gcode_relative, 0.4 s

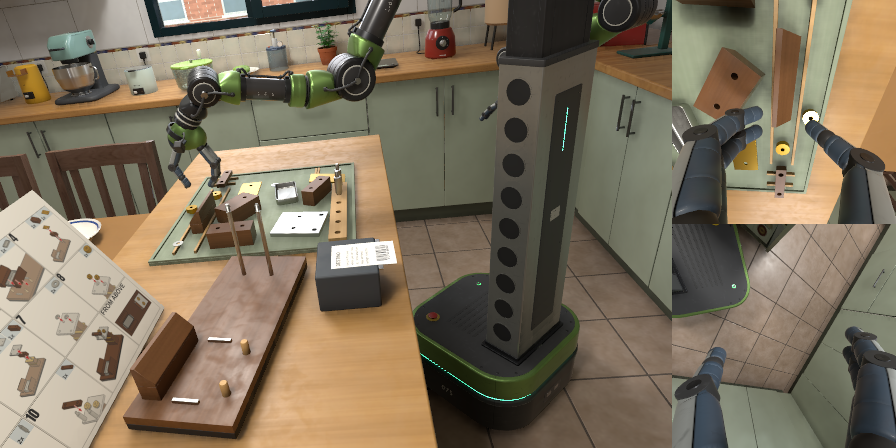R 151 -223 856, 42 -2 -91, 91 -4 42, 126, tips 0 -75 146, 12 74 147, -12 74 147. L 343 766 966, 0 -1 -100, 66 75 -1, 47, tips 0 33 146, 12 -31 147, -12 -31 147. Base. Camera -744 1140 1386, 72 -51 -47, -62 -77 -11

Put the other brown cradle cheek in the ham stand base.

T2 G91 G1 X-4.1 Y1.9 Z-7.4 A0.4 B-0.1 C0.5 S47.2
